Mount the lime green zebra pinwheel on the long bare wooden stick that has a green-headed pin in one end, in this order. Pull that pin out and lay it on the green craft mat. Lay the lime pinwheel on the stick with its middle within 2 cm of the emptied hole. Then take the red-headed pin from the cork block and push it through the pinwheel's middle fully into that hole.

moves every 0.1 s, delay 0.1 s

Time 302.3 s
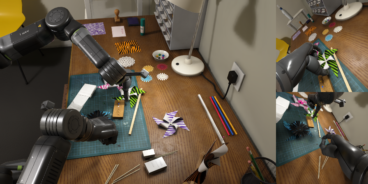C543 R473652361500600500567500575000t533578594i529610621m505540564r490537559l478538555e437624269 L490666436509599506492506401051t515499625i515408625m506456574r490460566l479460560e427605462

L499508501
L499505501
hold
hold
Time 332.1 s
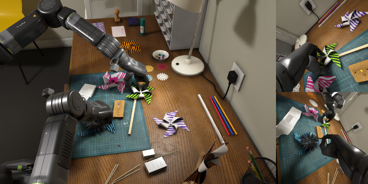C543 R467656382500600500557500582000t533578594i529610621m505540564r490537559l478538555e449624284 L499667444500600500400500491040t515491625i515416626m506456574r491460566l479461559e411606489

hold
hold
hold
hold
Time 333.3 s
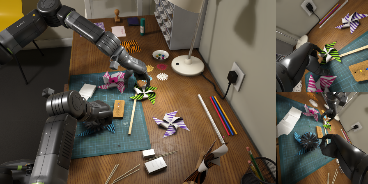C543 R467656382500600500557500582000t533578594i529610621m505540564r490537559l478538555e449624284 L499664444500600500400500491051t515498625i515407626m506457574r491460566l479461560e411605489

L509490494501494505500
L514495491502490508500e521494469
L517499490503488509500
L516500491502489508500
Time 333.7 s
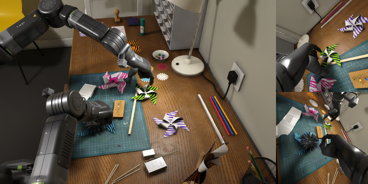C543 R467656382500600500557500582000t533578594i529610621m505540564r490537559l478538555e449624284 L503661442492600501402493481052t515498625i515407626m506456574r491460566l479461560e415602483

L511501493502492506500
L505499497
L501498499
hold
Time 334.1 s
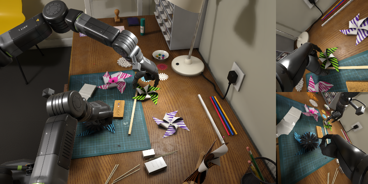C543 R467656382500600500557500582000t533578594i529610621m505540564r490537559l478538555e449624284 L507661439485599502405486472052t516498625i515407626m506457574r491460566l479461560e422603472

hold
hold
hold
hold
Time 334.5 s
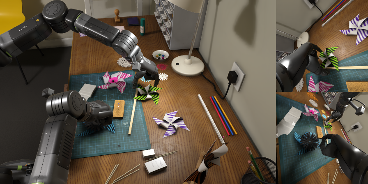C543 R467656382500600500557500582000t533578594i529610621m505540564r490537559l478538555e449624284 L507661440485599502405486472052t516498625i515407626m506456574r491460566l479461560e422602472

hold
hold
hold
hold
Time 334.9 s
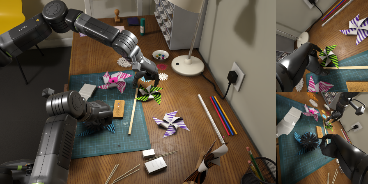C543 R467656382500600500557500582000t533578594i529610621m505540564r490537559l478538555e449624284 L507661440485599502405486472052t516498625i515407626m506456574r491460566l479461560e422603472

hold
hold
hold
L500499500500499499500
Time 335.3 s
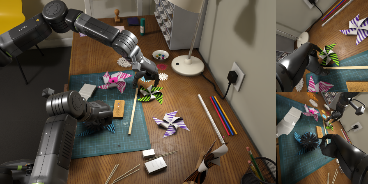C543 R467656382500600500557500582000t533578594i529610621m505540564r490537559l478538555e449624284 L507661440485599502405486472052t516498625i515407626m506456574r491460566l479461560e422603472

L504500500499497497500
L508501500499496493500
L511503501499494490500
L512505501499494489500
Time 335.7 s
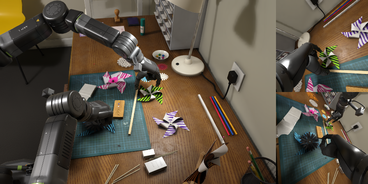C543 R467656382500600500557500582000t533578594i529610621m505540564r490537559l478538555e449624284 L510662440491600501405492469052t516498625i515407626m506456574r491460566l479461560e422603472

L510508500499495492500
L506511500
L502512500
L499512501
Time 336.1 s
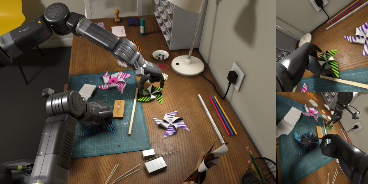C543 R467656382500600500557500582000t533578594i529610621m505540564r490537559l478538555e449624284 L514665440500600500407500463052t515498625i515407626m506456574r491460566l479461560e423605472

L498512500e502504498
L499510501
L499505500
hold
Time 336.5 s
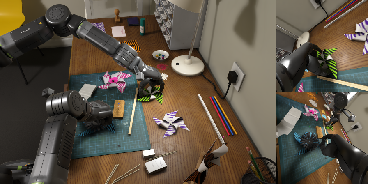C543 R467656382500600500557500582000t533578594i529610621m505540564r490537559l478538555e449623284 L514670440500600500407500463052t516499625i515407626m506456574r491460566l479461560e423606472

Lt499501500
hold
Lt499501499
Lt500496500i500504500
Lt500491500i500510500
Lt500496500i500503500r500500499l500500499
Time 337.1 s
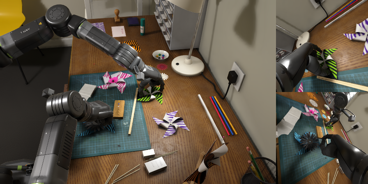C543 R467656382500600500557500582000t533578594i529610621m505540564r490537559l478538555e449624284 L514670440500600500407500463052t515499624i515408626m506456574r491460566l479461560e424606472

Lt500491500i500505500m500500497r500500497l501500497
Lt500490500i500505500
Li500505500m500500497r500500497l501500497
Lt500490500i500505500m500500497r499500497l500500497
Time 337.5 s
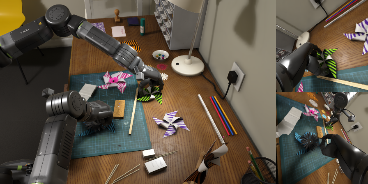C543 R467656382500600500557500582000t533578594i529610621m505540564r490537559l478538555e449624284 L513670440500600500407499463044t515495624i515416626m506456572r491460564l479461557e423606472

Lt500490500i500505500m500500497
Lt500490500i500505500m500500497r500500497l500499498
Lt501493500i500502499m500500497r500499498
Lt501496500i500499500l500499499
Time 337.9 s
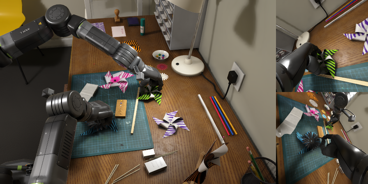C543 R467656382500600500557500582000t533578594i529610621m505540564r490537559l478538555e449624284 L514670439500600500407499463034t514489624i515422626m506456568r490460560l479461554e423606472

Lt501494500i500501500m500499500r500499500l500499500
Lt501499500i500497500m500500502r500500501l500500502
Lm500500503r500500502
Li500497500m500501503r500500503l501501503
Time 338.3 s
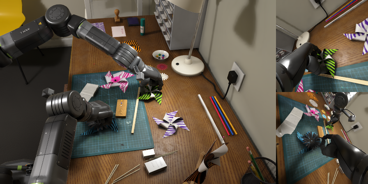C543 R467656382500600500557500582000t533578594i529610621m505540564r490537559l478538555e449624284 L514670440500600500407499463034t515488624i515422626m506456567r490459560l478459554e423606472

Lt500499500i500498500m500500503
Lt500499500r500500502
L499500501t501500500m500500502l500500501
L499495501r500500502l500500501
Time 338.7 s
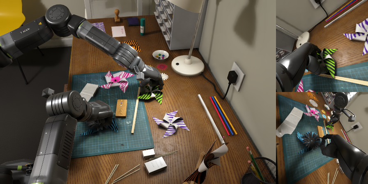C543 R467656382500600500557500582000t533578594i529610621m505540564r490537559l478538555e449624284 L514670440500600500407500463036t515489624i515419625m506456571r490459563l479460557e424606472

L499489501l500500501
L497481501m500500501
L494478501500501499500
L486485504500505500500
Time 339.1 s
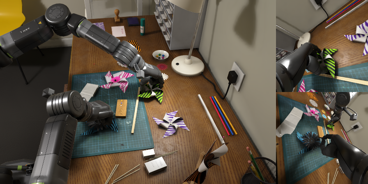C543 R467656382500600500557500582000t533578594i529610621m505540564r490537559l478538555e449624284 L514667440500600500407500463036t516489624i515418625m506457572r490459565l479461558e423605472

L478493507500509500500i500499500l500500501
L472500510500512500500e482497528
L471502510500512500500e481497527
L475503509500510500500
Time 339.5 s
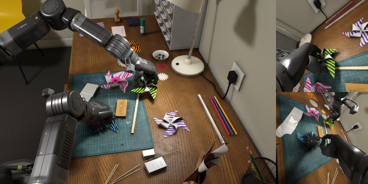C543 R467656382500600500557500582000t533578594i529610621m505540564r490537559l478538555e449624284 L506663442500600500404500473037t516489624i515418625m506457573r490459565l479461559e417602480

L480502506500508500500
L488501503
hold
hold
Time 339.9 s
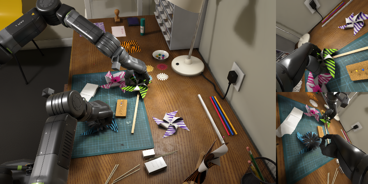C543 R467656382500600500557500582000t533578594i529610621m505540564r490537559l478538555e449624284 L499664444501600501401501484037t516489624i515418625m506457573r490459565l478461559e411602488

hold
hold
hold
L501500503494500498500
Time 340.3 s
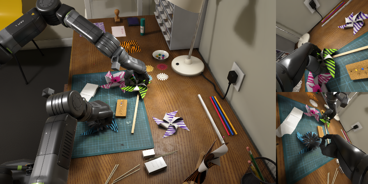C543 R467656382500600500557500582000t533578594i529610621m505540564r490537559l478538555e449624284 L498664444500600500401500484037t516489624i515418625m506457573r490459565l478461559e411602487

L504502505488500497500
L505505507485499496500
L505506506485499495500
L503506504490500496500
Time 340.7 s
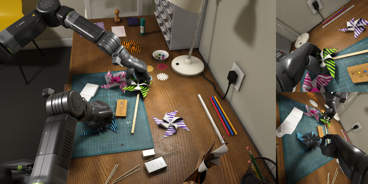C543 R467656382500600500557500582000t533578594i529610621m505540564r490537559l478538555e449624284 L500666446505599486401502483037t516489624i515418625m506457573r490459565l478461559e409606492

L501506501
L499505499
L499505500
L499503500
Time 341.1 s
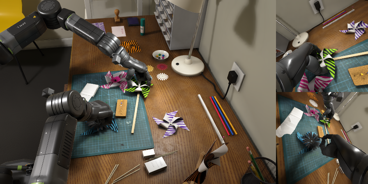C543 R467656382500600500557500582000t533578594i529610621m505540564r490537559l478538555e449624284 L501668446507598480401504483037t516489624i515418625m506457573r490459565l478461559e407610495

hold
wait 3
Lt500501500m500500501
Lt500502500i500498500r500501501
Lt500504500i500496500m500500501
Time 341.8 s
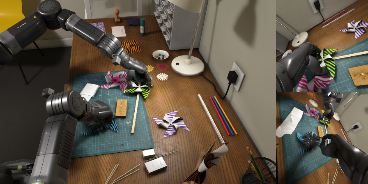C543 R467656382500600500557500582000t533578594i529610621m505540564r490537559l478538555e449624284 L501669446507598480401504483037t516489624i515418625m506457573r490459565l478461559e407611495

hold
hold
hold
hold
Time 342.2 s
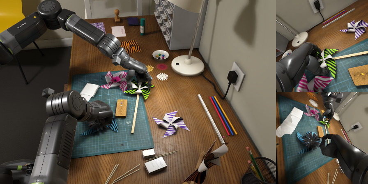C543 R467656382500600500557500582000t533578594i529610621m505540564r490537559l478538555e449624284 L501669446507598480401504483042t515492624i515414625m506457574r490460566l478461559e407611495

hold
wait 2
Lt500497500i500502500
Lt500493500i500506500m500500499r500500499l500500499
Lt500498500i500501500m500500501r499500500l500500501
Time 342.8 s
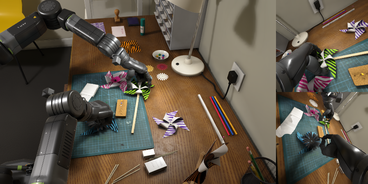C543 R467656382500600500557500582000t533578594i529610621m505540564r490537559l478538555e449624284 L501669446507598480401504483042t516492624i515414625m506457574r490460566l478461559e407611495

Lt500494500i500505500m500500499r500500499l501500500
Li500505500m500500497r500500497l501500498
Lt500498500i500504500
Lt500497500m500500497l500500498
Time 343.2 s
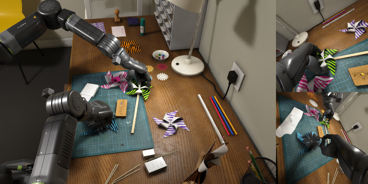C543 R467656382500600500557500582000t533578594i529610621m505540564r490537559l478538555e449624284 L501669446507598480401504483033t515486624i515419625m506457573r490460564l479461558e407611495

Li500502500r500499499
Lt500503500i500498500
L498499501t500499500i500501500m500500501r500499501
Lt500504500i500497500m500500502l500500501
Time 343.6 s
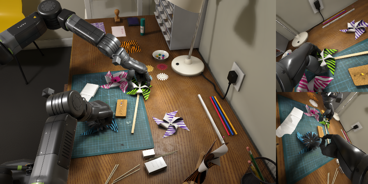C543 R467656382500600500557500582000t533578594i529610621m505540564r490537559l478538555e449624284 L501669446507598480401504483031t515485624i515421626m506457570r490460562l479460557e407611495

L498498501e501497498
Lr500500501
Lm500500501l500500501
hold
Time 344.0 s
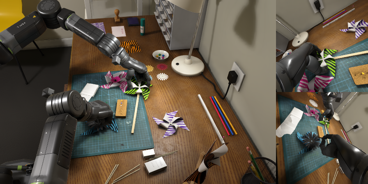C543 R467656382500600500557500582000t533578594i529610621m505540564r490537559l478538555e449624284 L501669446507598480401504483036t515488624i515418626m506457572r490459564l478460557e407609495

Lt500501500m500500501r500500501
hold
Li500499500
hold
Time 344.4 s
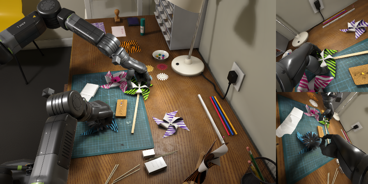C543 R467656382500600500557500582000t533578594i529610621m505540564r490537559l478538555e449624284 L501669446507598480401504483037t515489624i515418626m506457573r490459565l478460558e407609495

hold
hold
hold
Lt500502500i500499500m500500501l501500501
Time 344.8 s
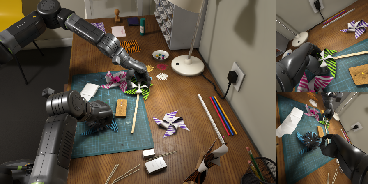C543 R467656382500600500557500582000t533578594i529610621m505540564r490537559l478538555e449624284 L501669446507598480401504483037t515489624i515417626m506457573r490459565l478460558e407609495

Lt500504500i500496500r500501501
Lt500505500i500495500m500500501
Lt500504500i500496500m500500501
hold
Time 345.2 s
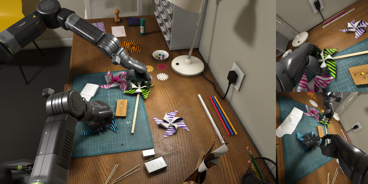C543 R467656382500600500557500582000t533578594i529610621m505540564r490537559l478538555e449624284 L501669446507598480401504483044t515493624i515413626m506457574r490460566l479461559e407609495

Li500499500
hold
hold
hold
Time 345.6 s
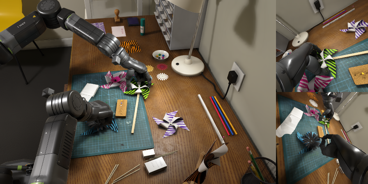C543 R467656382500600500557500582000t533578594i529610621m505540564r490537559l478538555e449624284 L501669446507598480401504483046t515495624i515412626m506457574r490460566l479461559e407609495

hold
hold
hold
hold
